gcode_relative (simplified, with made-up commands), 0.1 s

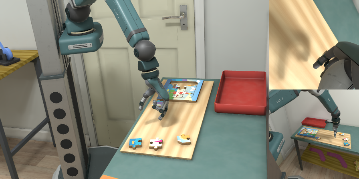R 345 -526 77, -48 -6 -88, 85 -30 -44, 44, tips 15 6 124, 15 87 126, 6 44 74. Camera 304 -1659 699, -1 91 -42, 99 -4 -10

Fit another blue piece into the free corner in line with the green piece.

G91 G1 X-8.7 Y-13.5 Z-4.4 A-1.2 B-4.1 C-9.2 S44.4
